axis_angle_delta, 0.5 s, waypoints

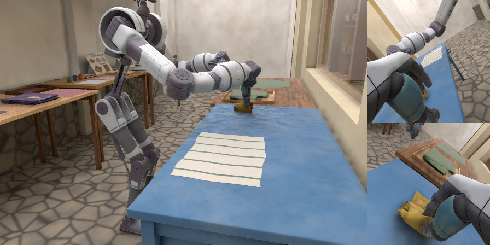R 701 72 888, 1 10 -99, -6 99 10, 4, tips 21 43 153, 29 67 154, 6 68 154. L 509 291 964, 7 -41 -91, -14 90 -42, 52, tips 21 -22 153, 30 -94 155, 6 -95 154. Base. Camera 800 -1694 1272, -26 93 -28, 97 26 -2

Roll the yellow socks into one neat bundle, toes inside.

right position: -1.0 6.7 0.2; rotation: -0.99 -0.09 0.09 27.7; gripper: 0.0; thumb: 0.1 1.5 -0.4; index: 0.0 -0.9 -0.3; middle: 0.0 -0.4 -0.2
left position: 0.0 0.0 0.0; rotation: -0.72 -0.31 0.62 0.1; gripper: 5.2; thumb: 0.0 0.0 0.0; index: 0.0 0.0 0.0; middle: 0.0 -0.1 0.1
base: 0.0 0.0 0.0
